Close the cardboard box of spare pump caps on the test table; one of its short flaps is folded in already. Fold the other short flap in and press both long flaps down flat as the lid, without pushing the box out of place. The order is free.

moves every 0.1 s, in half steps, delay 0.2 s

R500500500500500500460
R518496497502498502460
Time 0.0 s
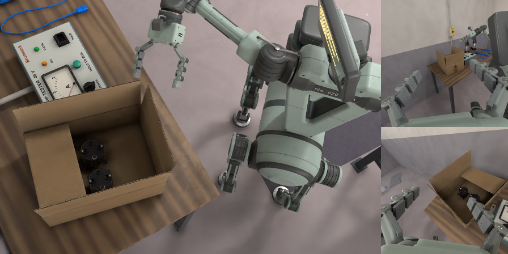C567 R514771394482550415419542541116e542809493 L663756337401507507507491599116e741835331

R546490496505496505460
R571490490509494509500
R587496486512492512500
R588514482514490514460e483482482
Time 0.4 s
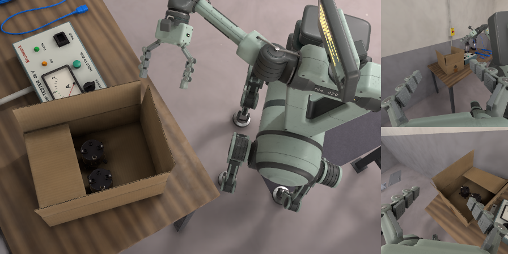C567 R523770393482552417417537541109e541807493 L663756337401507507507491599116e741835331

R583532476514488514460e486490486
R567554472516488514460e491496491
R545572474516488516460
R513580474516488516460
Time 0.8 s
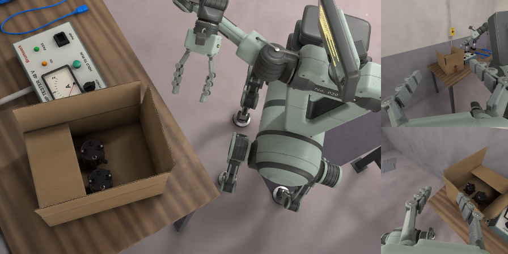C567 R541777388481559422410522538053e539804490 L663756337401507507507491599116e741835331

R483582476516488514461
R461576479514488512500
R447564485512490512500
R446548491510494511500
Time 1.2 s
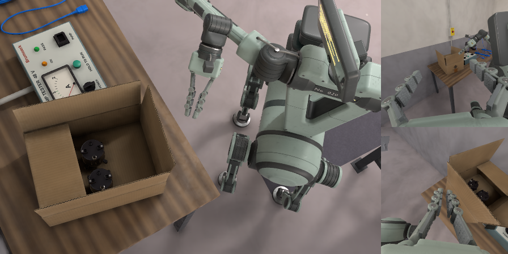C567 R539794382481566427406507532000e542806493 L663756337401507507507491599116e741835331

R451534495507498507500e505502505
R467520497503498504500e502504500
R486508498e500506498
R496500501500500502500e500500500
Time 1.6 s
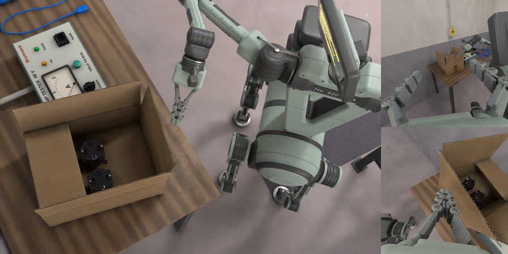C567 R529802380480569430404501529000e543806495 L663756337401507507507491599116e741835331

Re500498500
hold
hold
R496500499
R479502491
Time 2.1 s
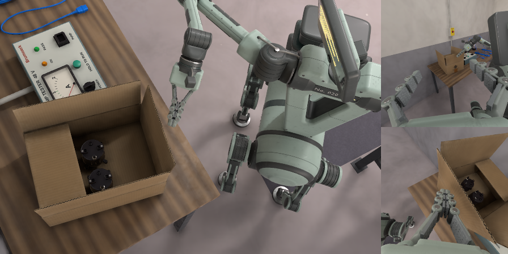C567 R528802381479569430404500529000e543806495 L663756337401507507507491599116e741835331

R459502484
R445496480498506500500
R434494479496512501500
R430502476494518503500
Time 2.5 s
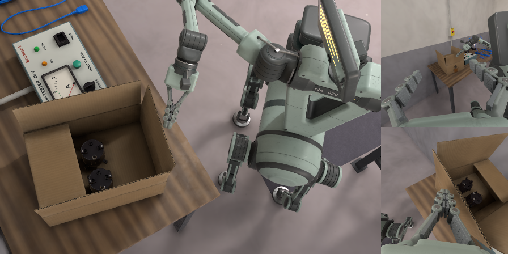C567 R522802378479569430404500529000e541805492 L663756337401507507507491599116e741835331

R428514476491522505500e493496491
R430526476489526506500e495502493
R434538479489530506500
R445550481491530505500
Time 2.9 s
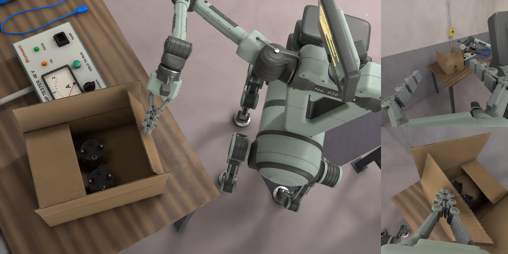C567 R507804373468564431409500542000e538803490 L663756337401507507507491599116e741835331

R453558484493526505500
R464564487495520505500
R472564490495516505500
R485554496496510503500
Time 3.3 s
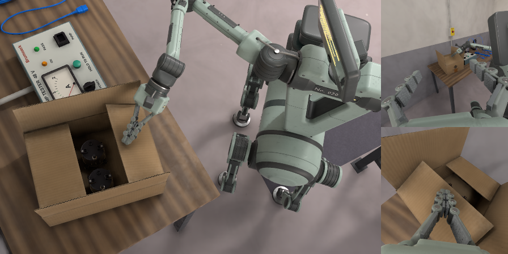C567 R495816369452559435420500560000e538801489 L663756337401507507507491599116e741835331

R494540499
R498522500
hold
hold
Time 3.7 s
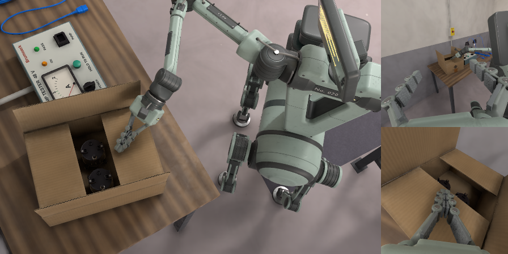C567 R491825367447556436423500564000e538801489 L663756337401507507507491599116e741835331

R497476505504506497500e490506489
R491442509504512497500
R484416518502518498500
R478406529501522496500
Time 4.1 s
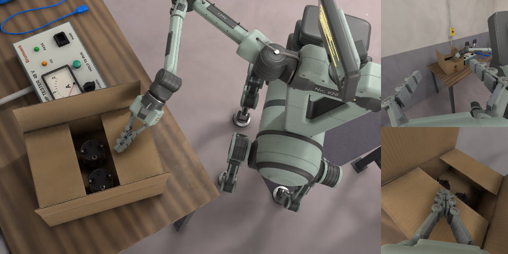C567 R491822368446558439425500566000e536802488 L663756337401507507507491599116e741835331

R470408543501524496500
R463414552502526498500e483500476
R458424560504528497500
R455434569504528497500
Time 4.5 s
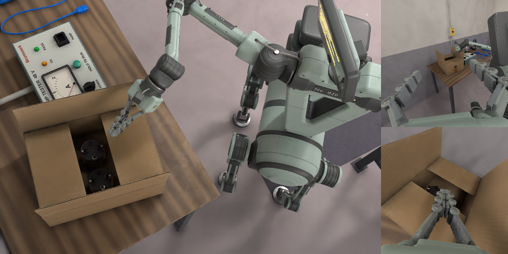C567 R485802376438560449437501578000e533801483 L663756337401507507507491599116e741835331

R452446577502526498500
R447460584502526498500
R444484587502526500500
R441506581502524500500e518506526
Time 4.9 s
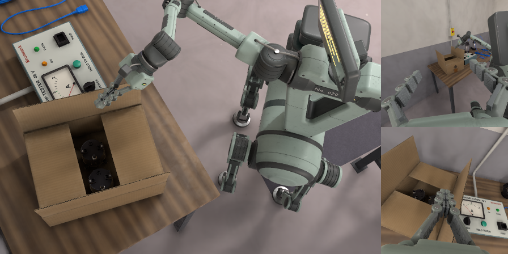C567 R475788392431562463454501589000e532799482 L663756337401507507507491599116e741835331

R444532564502518500500
R453552539500516500500
R467558507500512500500
R481552480502508500500
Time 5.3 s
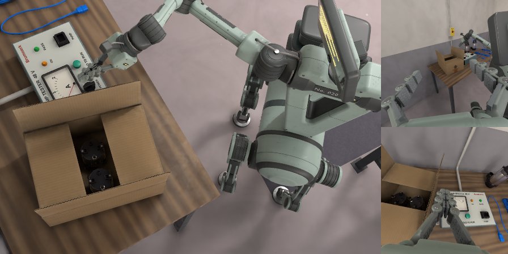C567 R463792408427563475468500595000e536800488 L663756337401507507507491599116e741835331

R498534458500506500500
R514516443
R522504438500496502500e473500463
R522500438500492502500
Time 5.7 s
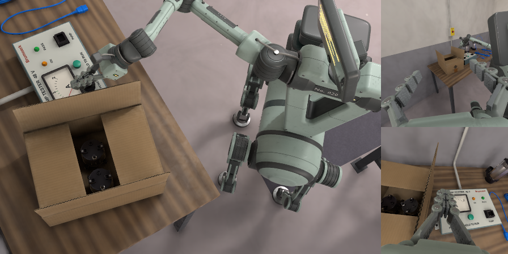C567 R460801402426564480474501597000e534799484 L663756337401507507507491599116e741835331

R521502434498488502500
R524510428499484504500
R526522428497484506500
R523534432497488508500
